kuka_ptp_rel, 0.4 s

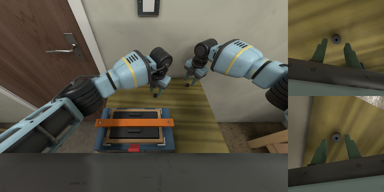R joints 105 33 -88 64 83 -82 -92, 628 -274 43, 1 -1 -100, -83 -56 0, 40. L joints 95 -6 -72 59 -118 95 27, 545 -65 48, 0 0 -100, -55 -84 -1, 39. Torso joints 417. Base. Head 0 54. Camera 181 0 514, 58 0 -81, 0 -100 0

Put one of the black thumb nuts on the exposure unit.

R: PTP_REL {A1 -1.49, A2 -0.01, A3 0.31, A4 -0.39, A5 -0.01, A6 1.23, A7 -0.42}
R: GRIP(40.2)
L: PTP_REL {A1 -1.09, A2 -0.53, A3 -0.88, A4 -1.78, A5 -0.69, A6 -1.87, A7 -0.80}
